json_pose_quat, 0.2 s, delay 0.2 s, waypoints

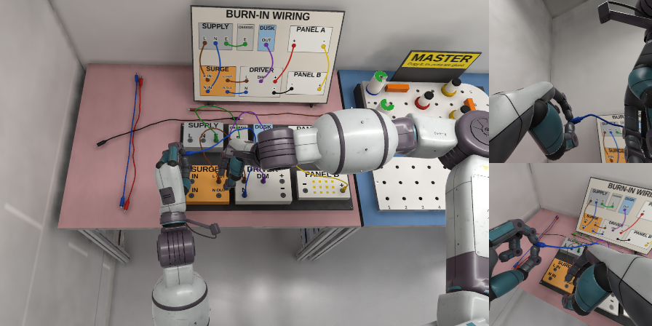R 577 72 264, -27 41 -87, 92 -16 -36, 28, tips 22 34 153, 34 82 154, 9 83 154. L 660 177 306, 84 -36 -41, -51 -28 -81, 0, tips 26 -45 133, 31 -69 135, 9 -56 78. Base. Camera 216 198 1201, 38 -18 -91, -28 -96 7
{"right": {"position": [0.577, 0.072, 0.264], "rotation": [0.254, -0.761, -0.597, -0.019], "gripper": 0.028, "thumb": [0.022, 0.034, 0.153], "index": [0.034, 0.082, 0.154], "middle": [0.009, 0.083, 0.154]}, "left": {"position": [0.660, 0.177, 0.306], "rotation": [0.184, -0.615, 0.572, -0.511], "gripper": 0.000, "thumb": [0.026, -0.045, 0.133], "index": [0.031, -0.069, 0.135], "middle": [0.009, -0.056, 0.078]}, "base": [0.000, 0.000, 0.000]}

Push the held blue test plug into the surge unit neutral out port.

{"right": {"position": [0.597, 0.103, 0.345], "rotation": [0.374, -0.825, -0.423, 0.005], "thumb": [0.022, 0.035, 0.153], "index": [0.034, 0.081, 0.154], "middle": [0.009, 0.082, 0.154]}, "left": {"position": [0.660, 0.176, 0.305], "rotation": [0.186, -0.614, 0.574, -0.509], "thumb": [0.027, -0.054, 0.129], "index": [0.030, -0.057, 0.126]}, "base": [0.000, 0.000, 0.001]}
